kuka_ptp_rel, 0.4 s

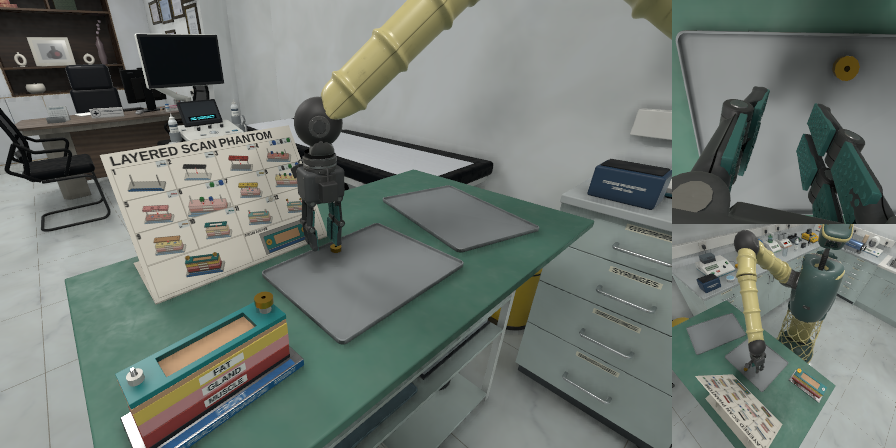R joints 134 15 25 99 -40 -48 72, 771 -137 88, 1 -1 -100, -56 -83 0, 38. Torso joints 625. Camera 404 385 431, 48 -75 -44, -85 -53 -2

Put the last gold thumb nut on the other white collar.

PTP_REL {A1 -3.30, A2 6.49, A3 0.35, A4 -2.07, A5 -6.13, A6 -1.79, A7 -16.74}
